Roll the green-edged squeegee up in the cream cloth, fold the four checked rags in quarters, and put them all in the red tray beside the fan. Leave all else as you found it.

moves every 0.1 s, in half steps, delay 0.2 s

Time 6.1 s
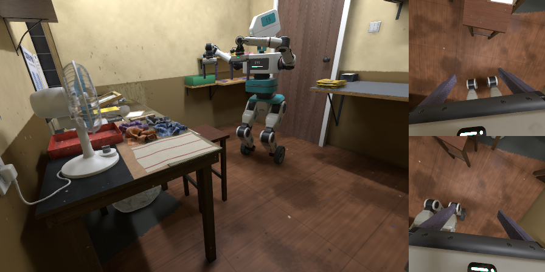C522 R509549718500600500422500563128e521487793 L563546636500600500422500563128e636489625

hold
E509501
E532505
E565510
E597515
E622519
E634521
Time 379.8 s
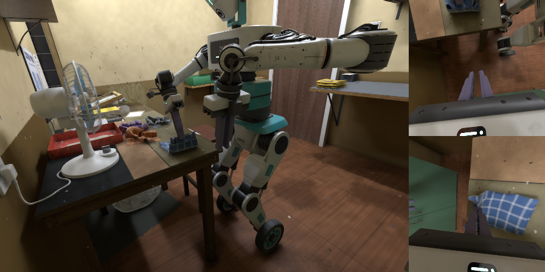C522 R469580441522589461455545577004e441538539 L508568390490598517584500554016e590503370

R481508531485500490500
R484514530487500491500
R487514523490500494500
R490510515493500497500
R495506507
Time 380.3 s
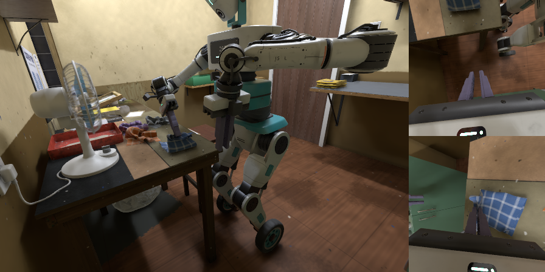C522 R464581449531579447460561568004e444541559 L508568390490598517584500554016e590503370

hold
hold
hold
hold
R499504504501502498500
R495508509
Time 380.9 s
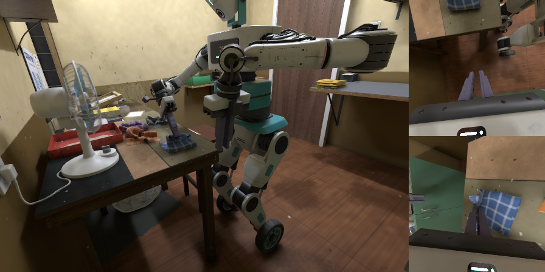C522 R463582451532577445461564566004e445542563 L508568390490598517584500554016e590503370

R492514514498504499500
R489516517496504499500
R488516519496504499500
R488516519498504499500e503494525
R491516518
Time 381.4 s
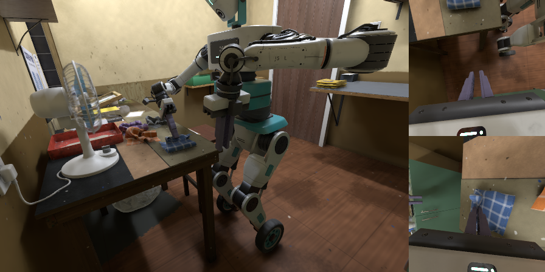C522 R461585455531576443464565566004e446542567 L508568390490598517584500554016e590503370

R492516516
R493512512
R495508509
hold
hold
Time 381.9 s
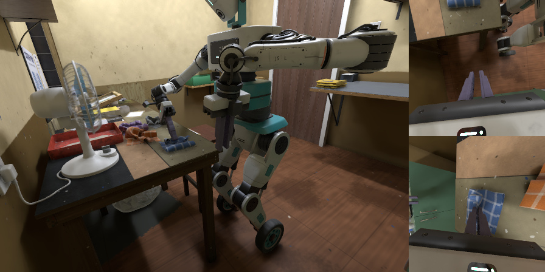C522 R459589459531575442465566567004e447541572 L508568390490598517584500554016e590503370

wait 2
R500500500502500501518
R499498502
R499498504502500501500
R497498503502500501500
hold
